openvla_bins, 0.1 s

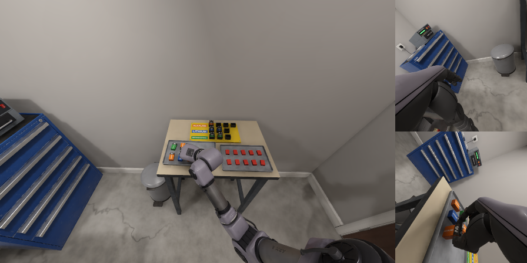R -44 131 729, 4 20 98, -96 -27 10, 13, tips 15 27 124, 22 64 126, 5 44 72, -11 40 64, -27 38 58. L -394 534 403, 0 71 70, 66 53 -53, 96, tips 15 12 123, 26 -105 124, 5 -106 125, -16 -106 122, -40 -102 103. Base. Head -41 45. Camera 655, 0 -71 -70

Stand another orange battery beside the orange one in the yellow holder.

128 129 128 128 128 128 27 128 128 128 128 128 128 128 128 128 128 128 128 128 128 128 128 128 128 128 128 128 255 128 128 128 128 128 128 128 128 128 128 128 128 128 128 128 128 128 128 128 128
